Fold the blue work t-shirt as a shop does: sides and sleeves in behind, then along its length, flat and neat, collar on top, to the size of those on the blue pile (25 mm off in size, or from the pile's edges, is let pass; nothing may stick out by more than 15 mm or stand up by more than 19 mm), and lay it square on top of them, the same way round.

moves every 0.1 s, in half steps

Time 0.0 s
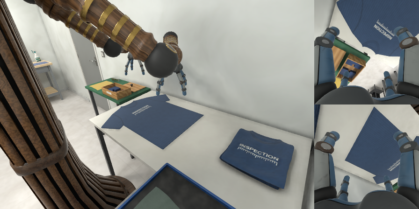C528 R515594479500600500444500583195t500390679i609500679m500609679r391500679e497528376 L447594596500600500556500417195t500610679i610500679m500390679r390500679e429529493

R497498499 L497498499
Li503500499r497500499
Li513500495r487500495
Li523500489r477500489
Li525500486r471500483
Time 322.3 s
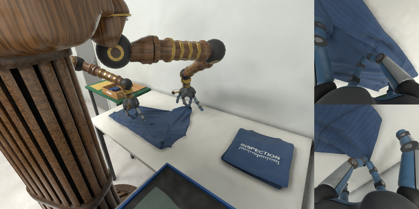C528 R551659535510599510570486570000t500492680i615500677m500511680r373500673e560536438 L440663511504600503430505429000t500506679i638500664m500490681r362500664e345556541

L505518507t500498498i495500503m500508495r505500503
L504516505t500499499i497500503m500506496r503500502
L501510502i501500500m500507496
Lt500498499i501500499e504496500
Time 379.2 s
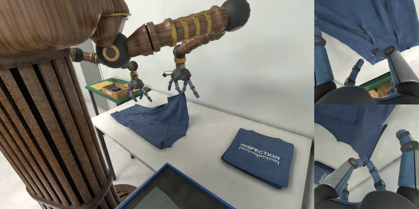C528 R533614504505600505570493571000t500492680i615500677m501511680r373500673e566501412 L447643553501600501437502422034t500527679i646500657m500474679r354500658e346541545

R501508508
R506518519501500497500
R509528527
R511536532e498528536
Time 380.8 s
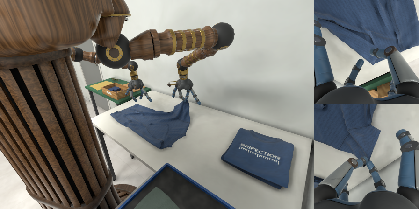C528 R542639525507599507570490571000t500492680i615500677m501511680r373500673e564520430 L446643553501600501437502422034t500527679i646500657m500474679r354500658e346540545

hold
hold
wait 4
R502506506502500499500 L479498496500502500500t500498500m500502500
R507516512 L459498491t500494500m500506500
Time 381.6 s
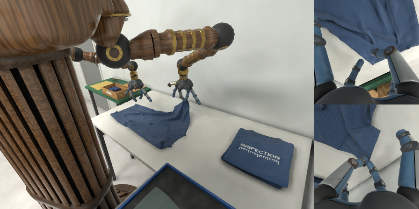C528 R543640525508599508570489571000t500492680i615500677m501511680r373500673e564520430 L445643552501600501437501422033t500527679i646500657m500474679r354500658e345540545

R511524517501500497500 L443500487500502500500e454498500
R513528521503500497500 L432504483500502500500t500494500m500506500e445492499
R514534522 L424506478500504500500t500494500m500506500
R516538524503500497500 L420504475500504500500t500494500m500506500
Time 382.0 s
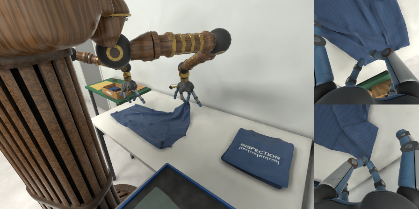C528 R546646530509599509570488571000t500492680i615500677m501511680r373500673e562526434 L431644549502600501435502424019t500519679i646500657m500480680r354500658e331539545

R516544522 L419506471500504500500t500494499m500506499
R514544522e484538528 L419510467498504501500t500494499m500507499e434496488
R512546519e484536528 L420512464498506501500t500495500m500506500
R511544517e484538524 L424514464498506501500t500496500m500505500
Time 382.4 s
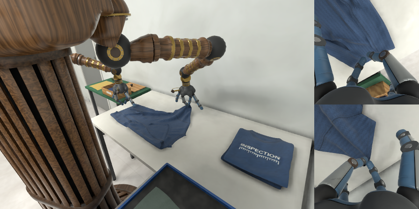C528 R550655534510599509570487570000t500492680i615500677m501511680r373500673e560534439 L416645544502600501433502426006t500513679i646500657m500487679r354500658e315538542

R508542514e484538520 L431516466499504503500t500496500m500506499
R507538512e484536520 L439516467499504503500t500496500m500504499
R505532511502500499500e485528521 L449514471497504503500t500494497i498500502m500509495r502500502
R503524507 L460512478t500486492i495500505m500521487r507500505
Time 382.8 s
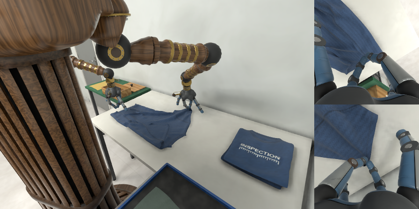C528 R552666538509599509570487570000t500492680i615500677m500511680r373500673e557541443 L400649536501600501430501429000t500508679i646500658m500491679r354500658e304538539

R503512501 L479506487498502501500t500484490i493500506m500524484r507500506
R499504498 L492502492t500491495i492500507m500514492r508500506
Lt500499499i492500506m500504498r508500506
Li492500506m500503498r508500506
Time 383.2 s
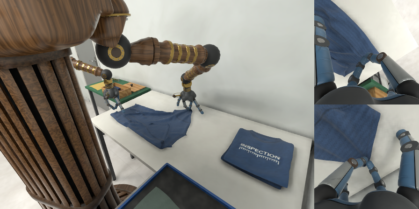C528 R552668538510599510570486570000t500492680i615500677m500511680r373500673e556542443 L398650534500600500429500429000t500507678i638500665m500493679r363500665e302538538

Lt500499499i495500504r508500505
R500496500t500524484i503500499m500466476r495500497 L508500508500496500500t500500498i499500501m500502498r504500502
R502496504t500510491i514500493m500482487 L522502521500490500500t500505499i505500496m500496499r495500496
R504498505t500493498i520500489m499502496r488500491 L536506535498484501500t500511500i507500495m500489500r487500491
